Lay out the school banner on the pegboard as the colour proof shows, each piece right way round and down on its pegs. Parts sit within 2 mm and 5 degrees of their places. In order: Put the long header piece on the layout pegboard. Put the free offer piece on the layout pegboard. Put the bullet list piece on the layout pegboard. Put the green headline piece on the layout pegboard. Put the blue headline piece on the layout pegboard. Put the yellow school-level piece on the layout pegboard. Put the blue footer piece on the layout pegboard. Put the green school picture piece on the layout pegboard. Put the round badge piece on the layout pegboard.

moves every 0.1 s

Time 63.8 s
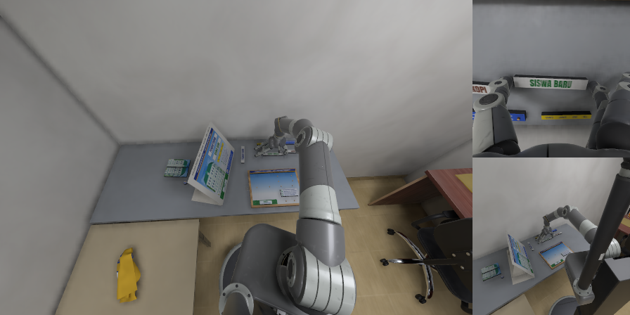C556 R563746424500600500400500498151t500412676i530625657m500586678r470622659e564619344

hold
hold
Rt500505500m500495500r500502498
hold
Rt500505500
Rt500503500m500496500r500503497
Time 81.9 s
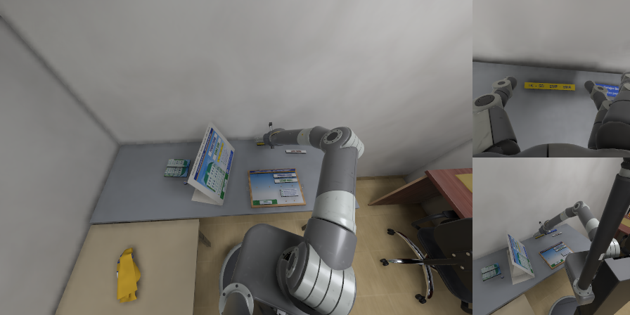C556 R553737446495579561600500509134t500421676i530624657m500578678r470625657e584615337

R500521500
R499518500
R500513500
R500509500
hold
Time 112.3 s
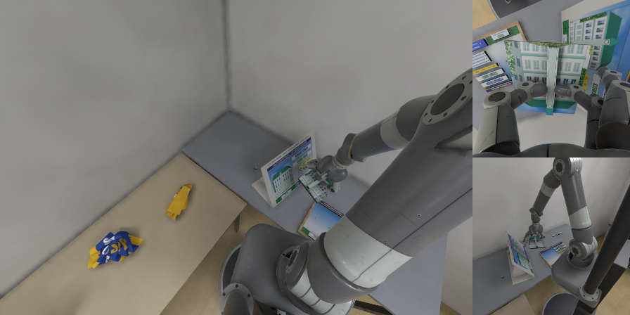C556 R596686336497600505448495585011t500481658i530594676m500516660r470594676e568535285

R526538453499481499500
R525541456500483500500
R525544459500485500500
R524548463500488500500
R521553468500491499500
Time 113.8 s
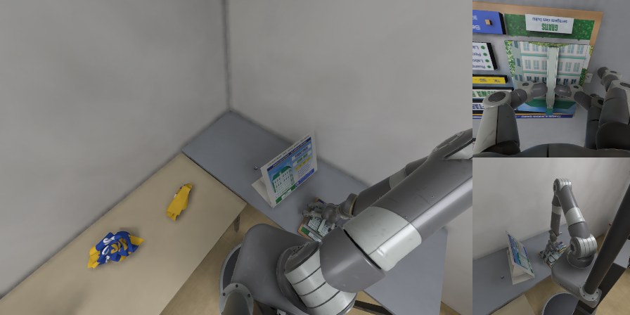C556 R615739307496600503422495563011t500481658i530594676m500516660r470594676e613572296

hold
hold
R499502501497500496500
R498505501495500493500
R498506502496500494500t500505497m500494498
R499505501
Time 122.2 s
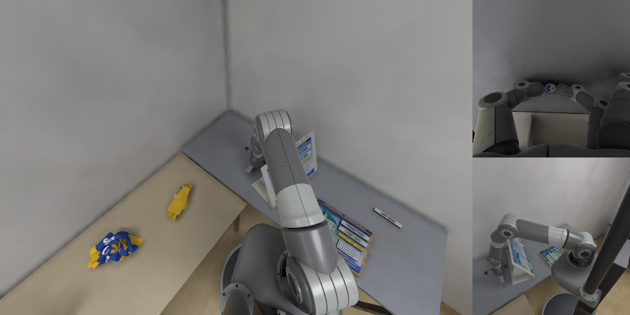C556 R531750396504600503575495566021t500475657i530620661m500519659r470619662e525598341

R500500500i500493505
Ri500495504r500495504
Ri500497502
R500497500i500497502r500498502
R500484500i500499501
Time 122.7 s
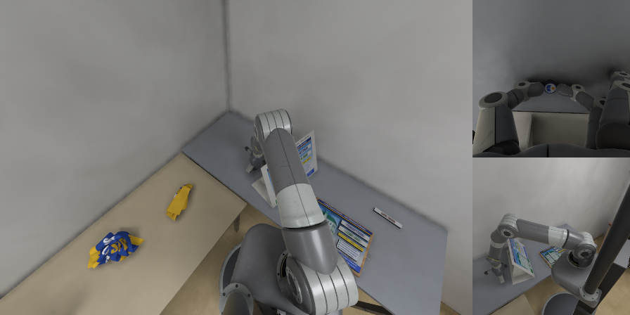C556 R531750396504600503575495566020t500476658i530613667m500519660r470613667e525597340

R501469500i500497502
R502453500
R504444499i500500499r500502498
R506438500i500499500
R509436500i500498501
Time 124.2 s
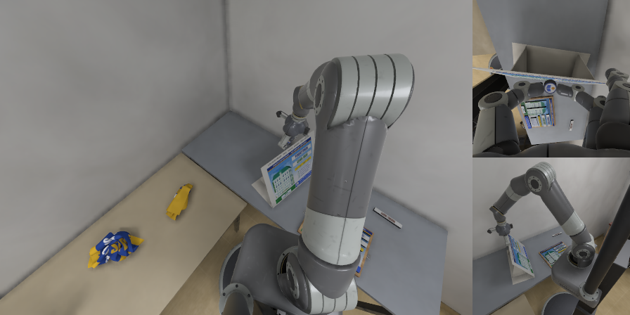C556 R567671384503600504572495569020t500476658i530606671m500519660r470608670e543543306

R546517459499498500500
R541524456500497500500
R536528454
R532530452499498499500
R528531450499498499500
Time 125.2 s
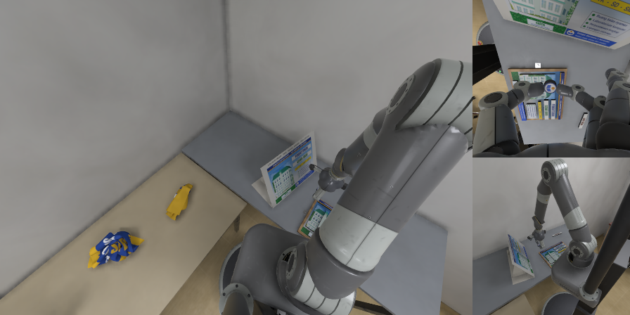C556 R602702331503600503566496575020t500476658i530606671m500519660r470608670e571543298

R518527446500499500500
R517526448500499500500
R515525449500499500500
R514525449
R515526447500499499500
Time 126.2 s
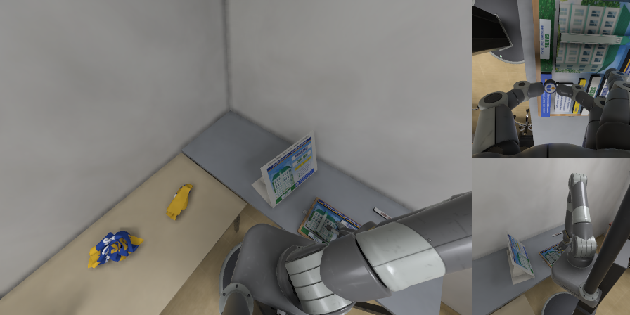C556 R617733276503600504564495577020t500476658i530606671m500519660r470608670e619565272

R502519492
R500510498
R500504500
hold
R500501500
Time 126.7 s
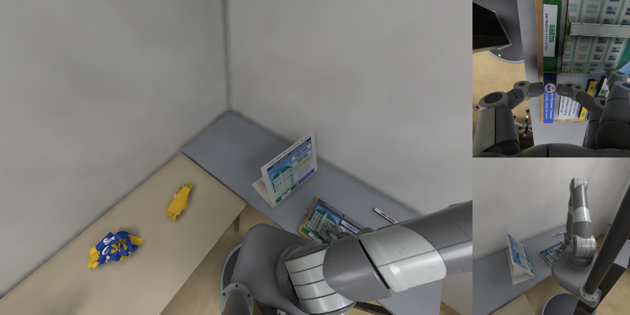C556 R618739274503600504564495577020t500476658i530606671m500519660r470608670e624571272

hold
hold
hold
R500502500
R500505500
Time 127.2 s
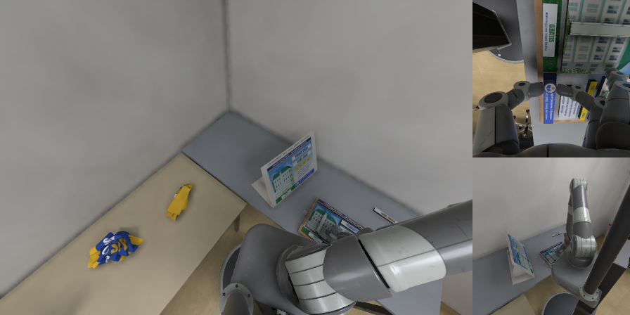C556 R618740274503600503564495577020t500476658i530606671m500519660r470608670e624572272

R500507500
R500506500
R500505500
R500504500
R500503500
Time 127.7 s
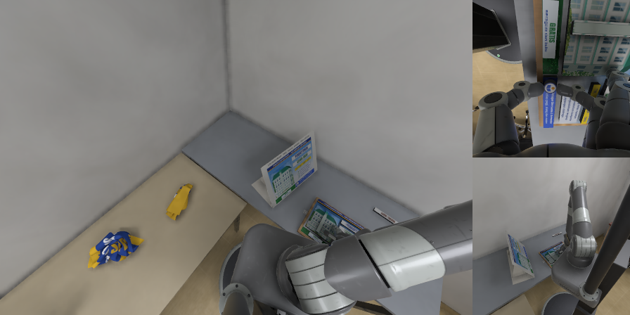C556 R618743274503600504564495577020t500476658i530606670m500519660r470608670e626575272

hold
hold
hold
R500500500t500501499m500498500r500503498
Rt500499500i500500501m500499500r500501500
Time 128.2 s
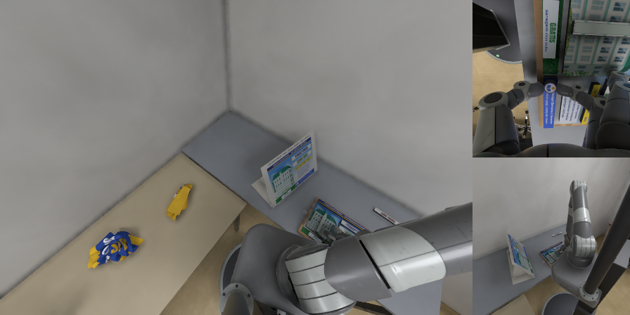C556 R618743274504600504564494577020t500476658i530607670m500519660r470608671e627575271

R500500501t500498500i500501500m500501500
Rt500497500i500499500m500503499
R500500500t500496500m500504499r500499500
Rt500493500i500502498m500509500r500504497
Rt500495500i500507496r500511492
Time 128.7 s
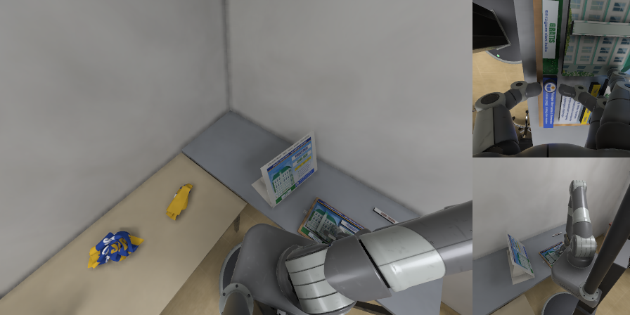C556 R618743274503600504564495577032t500470658i530608669m500525660r470609669e626575272

Ri500509494r500514490
Ri500514489m500503500r500512491
Rr500507494
R500495501t500495501m500507501r500504496
R500487504t500492508m500515514
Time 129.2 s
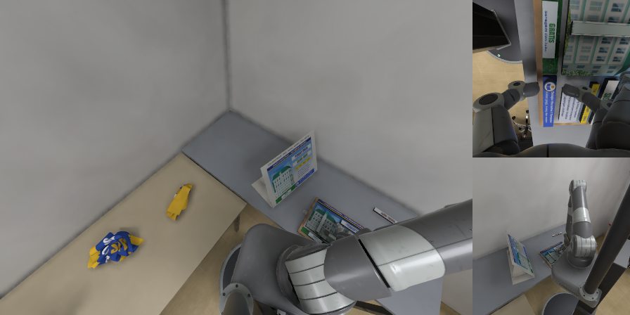C556 R618741274503600503564495577043t500466658i530623658m500532661r470621660e625574272

R501478511t500480518i500502499m500516516r500504496
R503470521499499501500t500473517m500521514r500503497
R504465531t500469511m500522506
R505461539498500502500t500470504m500528503
R505462540t500475500m500529501r500503497
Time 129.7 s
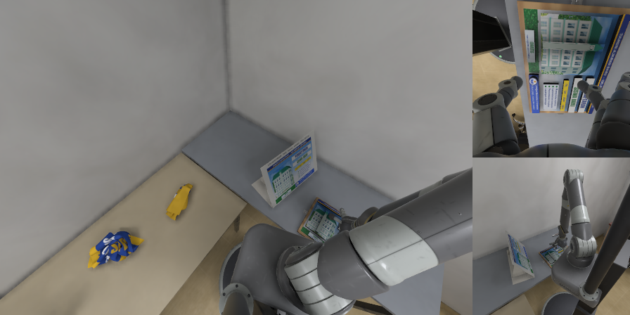C556 R619725287502600502564497577109t500431677i530625657m500563678r470619662e610558280

R505466538498500501500t500480500m500523501r500503497
R504473531t500487500m500517499
R503483523499500501500r500503497
R502492513t500495499r500503497
R502497505t500495499m500502500
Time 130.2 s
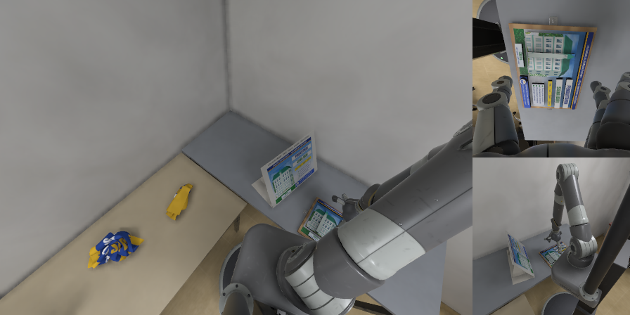C556 R621712302500600500564500577153t500410677i530625657m500590678r470616664e595549288

Rt500496499
hold
Rr500506495
hold
hold
Rr500505496
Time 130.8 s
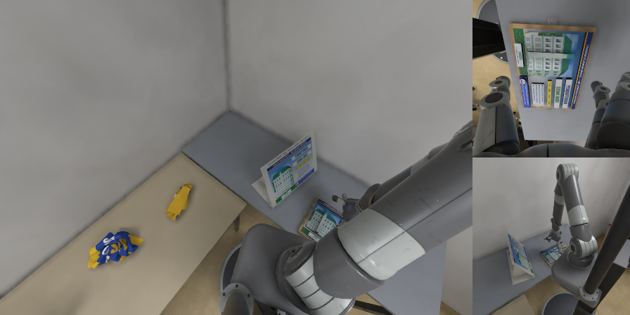C556 R621712302500600500564500577153t500407676i530625657m500591678r470618663e595549288

Rr500505496
Rr500505496
Rr500504496
Rr500503497
hold
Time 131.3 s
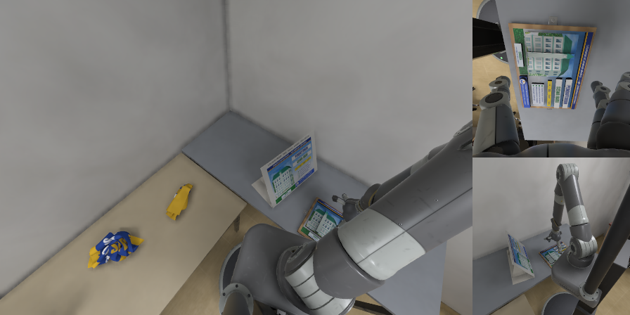C556 R621712302500600500564500577153t500407676i530625657m500591678r470623658e595549288

hold
hold
hold
hold
hold
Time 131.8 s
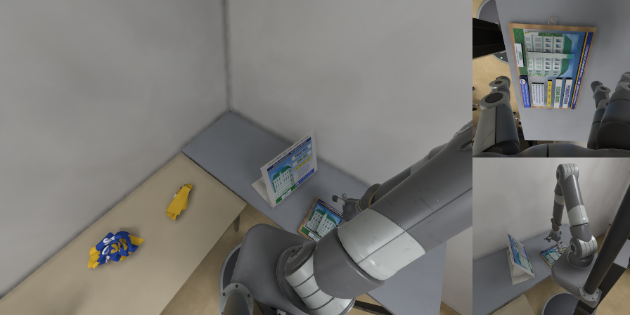C556 R621712302500600500564500577153t500407676i530625657m500591678r470624657e595549288

done
